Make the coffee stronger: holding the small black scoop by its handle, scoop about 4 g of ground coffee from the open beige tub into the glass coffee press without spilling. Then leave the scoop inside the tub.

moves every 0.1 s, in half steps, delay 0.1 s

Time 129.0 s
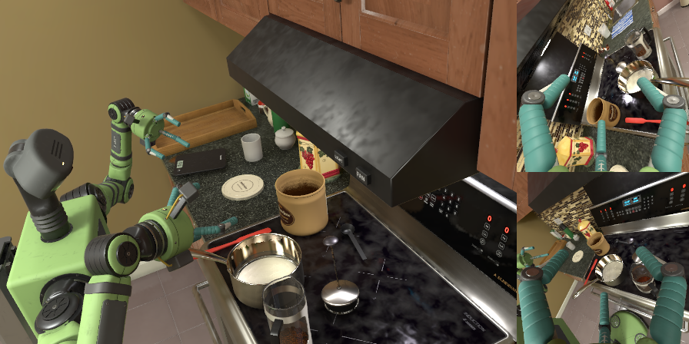C531 R461632432551533580585496447102e419660337 L424650546576528442436534431102e357699577

hold
R500506500 L500506500
R500520500e500518500 L500520500e500518500
R500538500e500538500 L500538500e500538500
R500556500e498554499 L500556500e501556498
R502564501e493560497 L500564500e502566496
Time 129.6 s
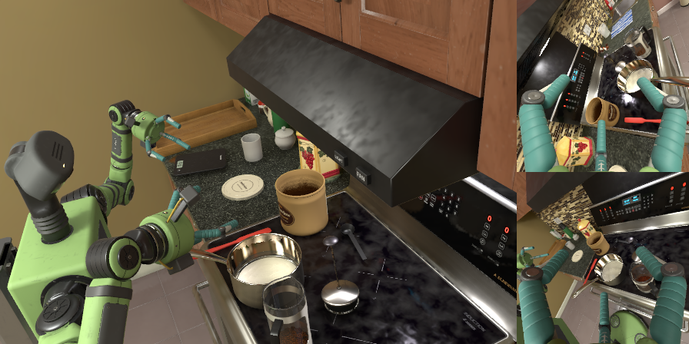C531 R461636432551533579585496447102e418665336 L424653546576529442436534431102e357704577

R502566501e493560497 L500566500e502566496
R500560500e498558499 L500560500e500560500
R498546499e509556504 L500546500e498546505
R498528499e511538505 L500528500
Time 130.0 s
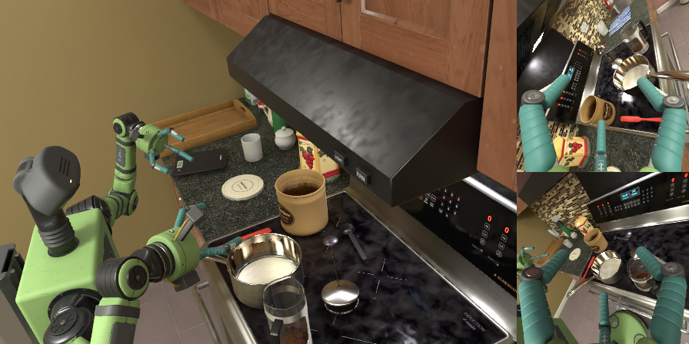C531 R461646432551533580585496447102e418674336 L424664546576528442436534431102e357714577

R500512500
hold
hold
hold
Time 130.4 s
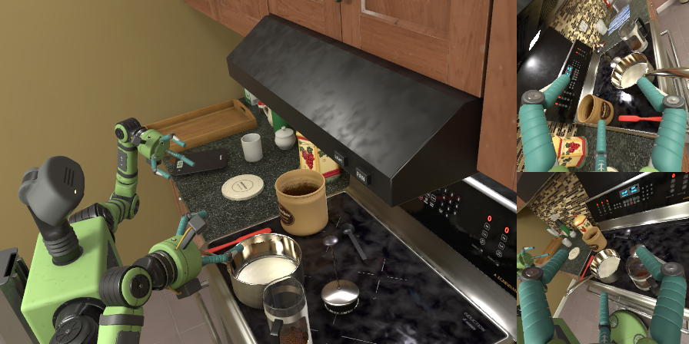C531 R461648432551533580585496447102e419676337 L424666546577528442436534431102e357716577

L514506498500500500460
L531510494501498503460
L562518488502496505460
L591526483504492506460
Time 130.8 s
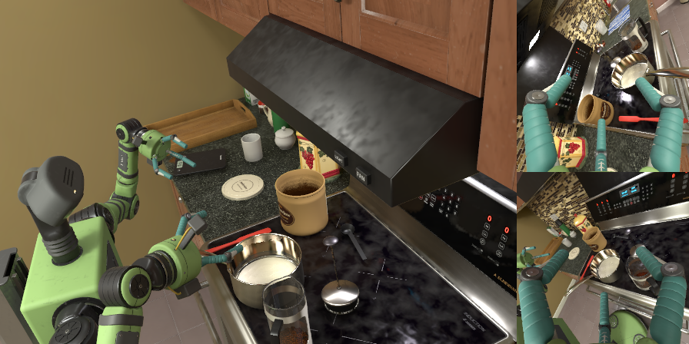C531 R461648432551533580585496447102e419676337 L425667545576529442436533431091e357716577

L620534477503490508464
L638540471505490509500e499416528
L632538474505490509500e491396531
L612534480503490508500e505408524
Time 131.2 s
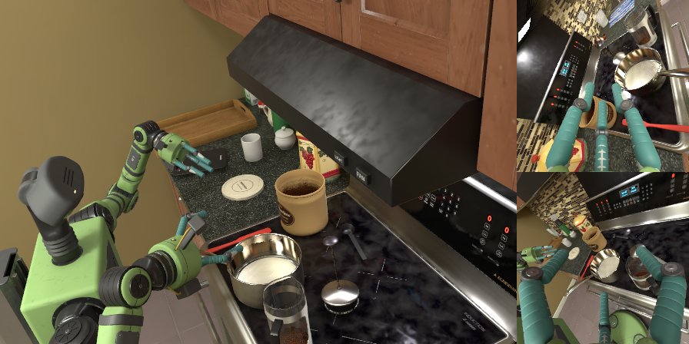C531 R461648432551533579585496447102e419676337 L445672541577534446437532429032e357703582

L593530487502490505500e536454512
L593528489502490505500e581504499
L615532483502490505500e625534485
L640540475505488509500e653538472
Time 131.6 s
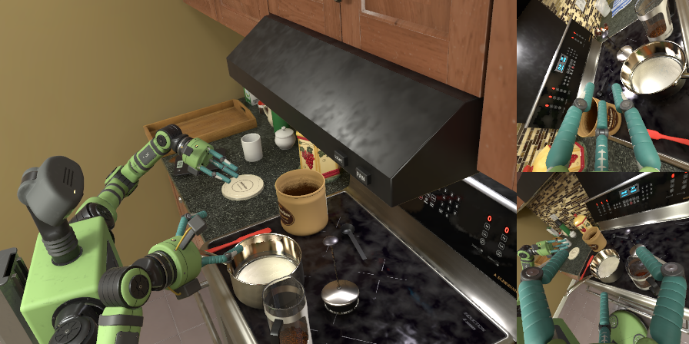C531 R461648432551533579585496447102e419676336 L461677539578538451439531427032e367699583

L657546467506486511500
L661550462506482511500e647510454
L659556463504476511500
L654564468504470511500
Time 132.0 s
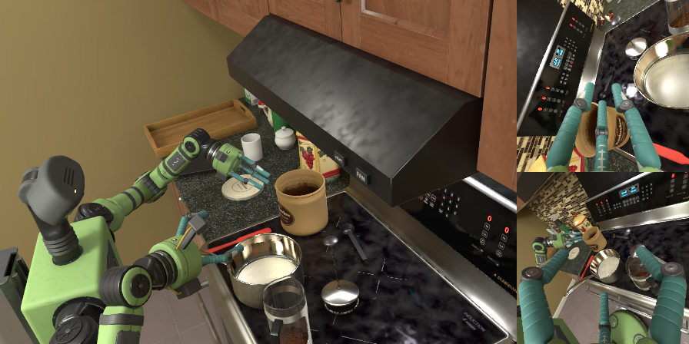C531 R461648432551533579585496447102e419676337 L485685534579544458443529423032e391703576

L650572473504462511500
L647580474503456512500
L647584474501452512500
L644586472502452510500
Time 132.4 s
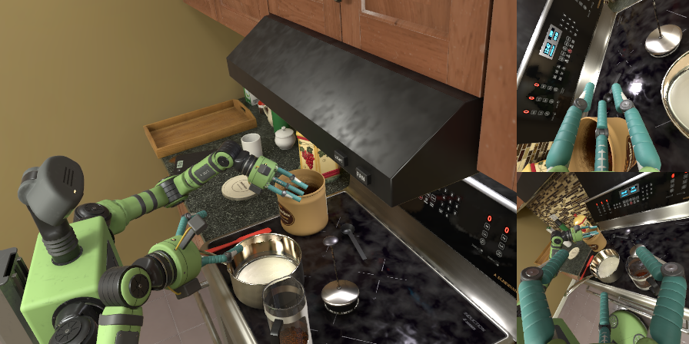C531 R461648432551533579585496447102e419676337 L509696530583550475458527414032e409704564

L639588474502452510500
L629588476503456508500
L611590482501464507500
L589592487502474505500
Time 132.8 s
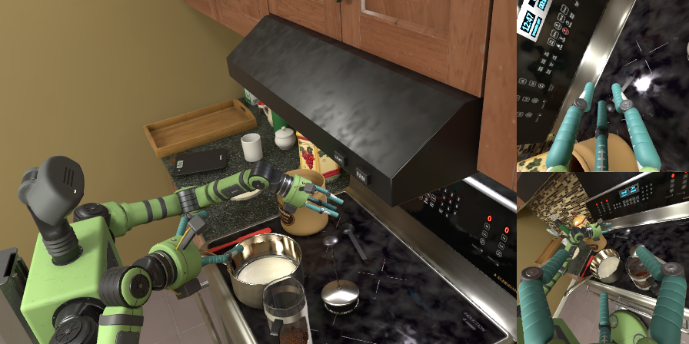C531 R461648432551533579585496447102e419676337 L532710526583555496479526406032e423704547

L567594493501484503500
L549594498
L537588501500496500500
L527578503
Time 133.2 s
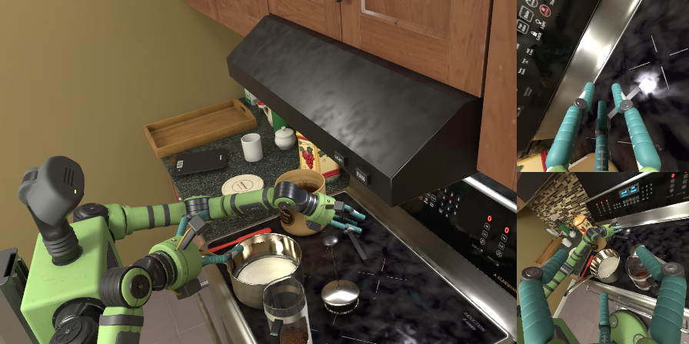C531 R461648432551533579585496447102e419676337 L543725525582557504487526404032e428705536

L521558503
L513540499
L507522499
hold
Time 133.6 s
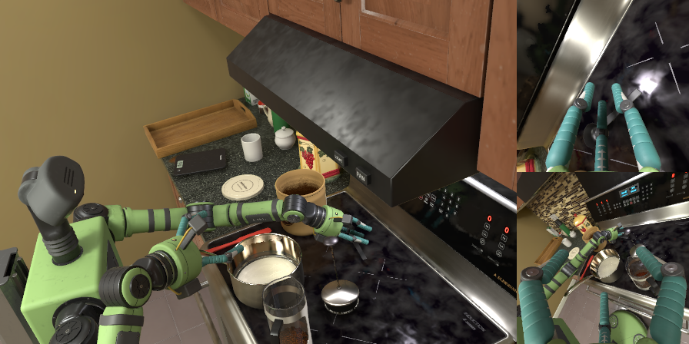C531 R461648432551533579585496447102e419676337 L546734525582557504487526404032e430706533

hold
hold
hold
L502506501500498500500
L504512502501496503500
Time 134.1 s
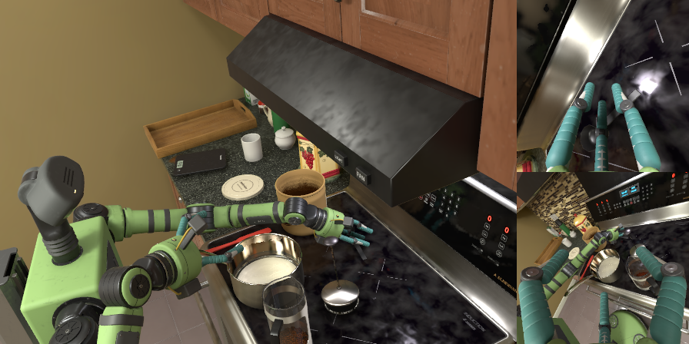C531 R461648432551533580585496447102e419676337 L546735525582557504487526404032e430706532

L505520502501494503500
L504524502503494503500
L497524501501494507500
L487520499501494512500
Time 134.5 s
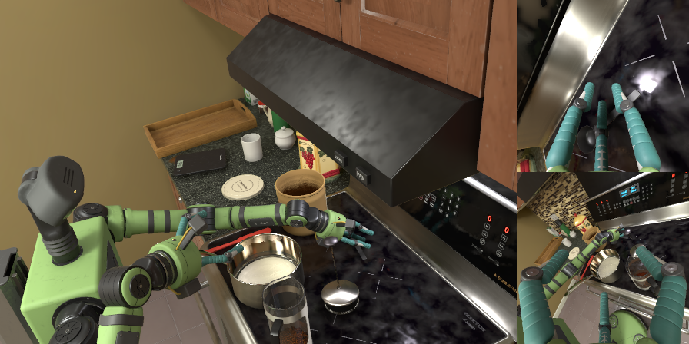C531 R461648432551533580585496447102e419676337 L547738525581558507489526404032e431706529

L472514494503498519500e496494514
L455510489505502524500
L441508491507508529500
L429508497508510532500
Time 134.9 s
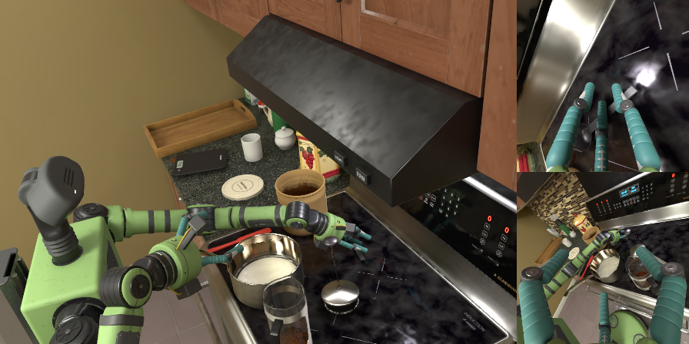C531 R461648432551533580585496447102e419677337 L543740524576564509489527404032e431706530

L427508507508512532500
L426506518507510527500
L434506530507506523500
L444504538506502516500
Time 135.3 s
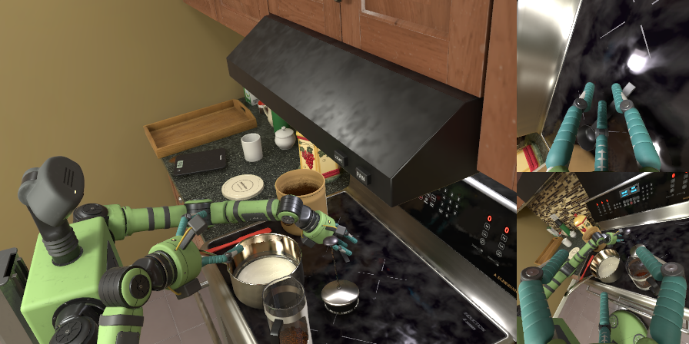C531 R461648432551533580585496447102e419677337 L531741525564576508478529407032e427706540

L456500540504498511500
L467496534502494505500
L480486524502492501500
L486478516503492499500
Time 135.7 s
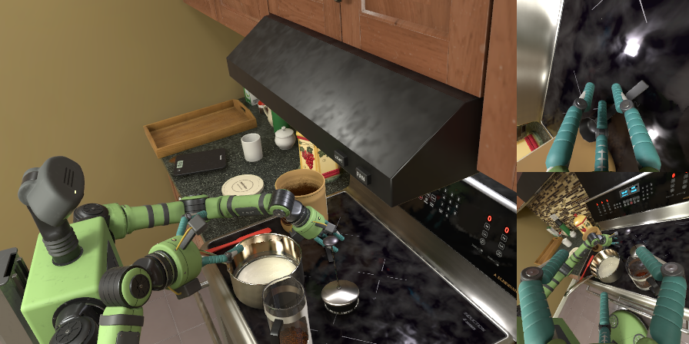C531 R461648432551533580585496447102e419677337 L524741531560579511477529407032e423707546

L486470516503494499500
L480470520503494499500
L472480529
L466494531501496498500
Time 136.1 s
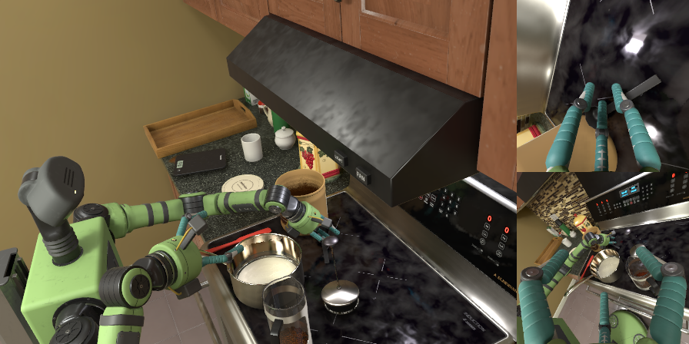C531 R461648432551533580585497447102e419677337 L521737534560579514481531407032e422706548

L467510529
L474518524
L485520515
L492518508
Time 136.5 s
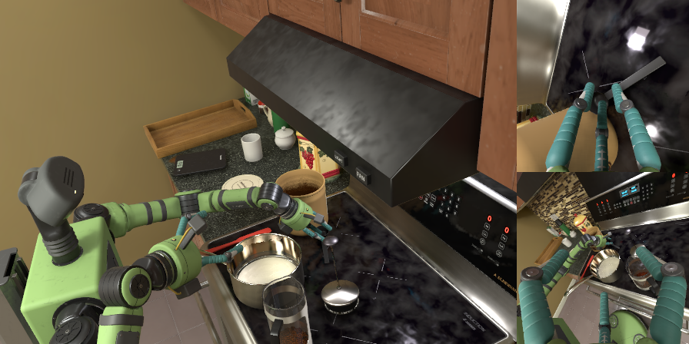C531 R461648432551533580585496447102e419677337 L516737539560578515483531407032e417708554

hold
hold
L500508500
hold
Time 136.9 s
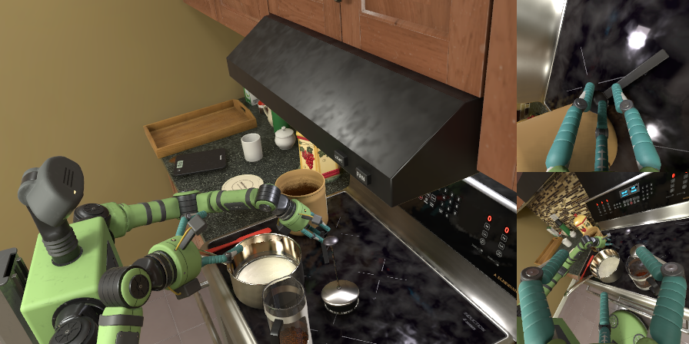C531 R461648432551533580585496447102e419677337 L516739539561578515483531407032e417708554

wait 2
Le500478511
Le501458518
Le501444522
Le499440522
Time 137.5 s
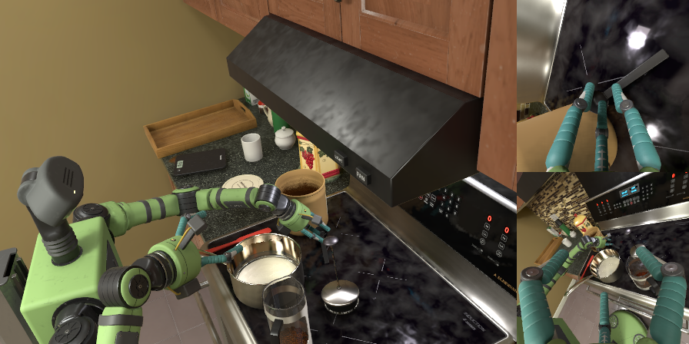C531 R461648432551533580585496447102e419676337 L516739539561578515483531407032e417703557

Le501438518
Le503440512
Le502440510
Le507440503
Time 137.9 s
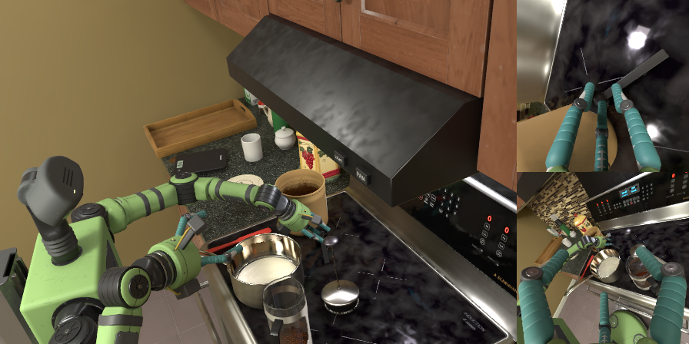C531 R461648432551533580585496447102e419676337 L516739539561578515483531407032e417696559

Le506438501
Le507438499
Le505440494
Le510436487
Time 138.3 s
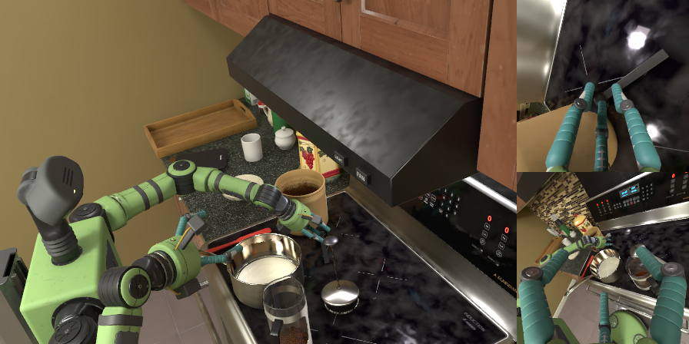C531 R461648432551533580585496447102e419676336 L516739539561578515483531407032e418684559

Le508444486
L499508502
hold
hold
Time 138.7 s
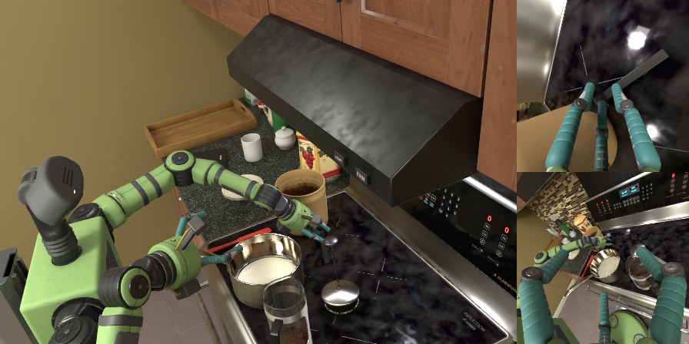C531 R461648432551533580585496447102e419676337 L516739539561578515483531407032e419677558

hold
hold
L501506503500496500500
L503506503496492498500
L507504503493484497500
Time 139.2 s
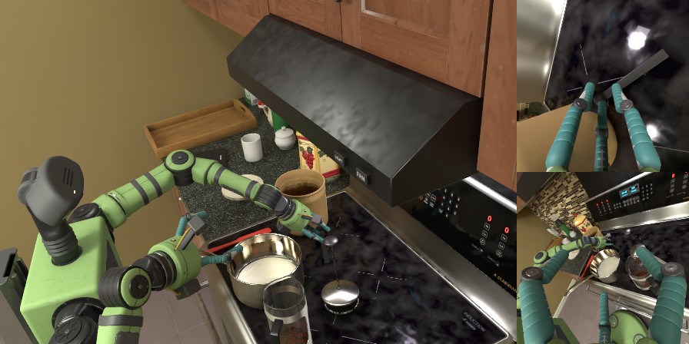C531 R461648432551533580585496447102e419676337 L516739539561578515484531406032e419677558

L511504505489476495500
L517504505487468490500
L524506506486464487500
L533508508488464484500
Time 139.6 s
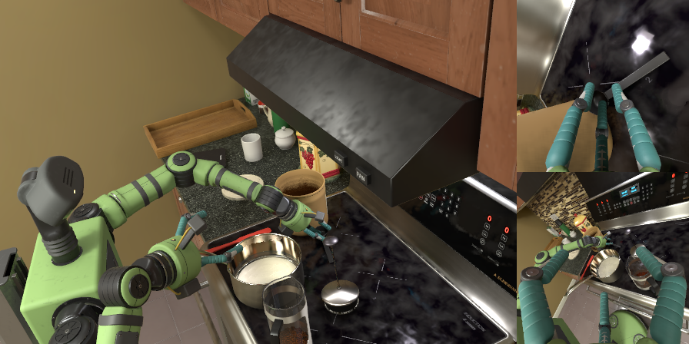C531 R461648432551533580585496447102e419676337 L517739540562577518497526403032e420678557

L544508509492470483500
L559508511498480484500
L568510510506492487500
L578510506511504490500
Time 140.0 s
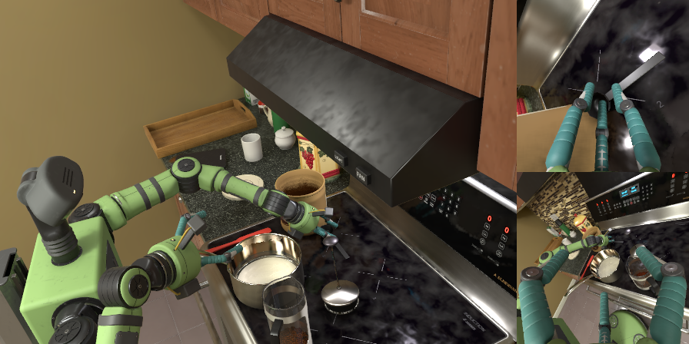C531 R461648432551533580585496447102e419676337 L526739541565571526515521403032e425682550

L581510499515514491500
L581510486517522492500
L576510472517526492500
L566510455514528493500
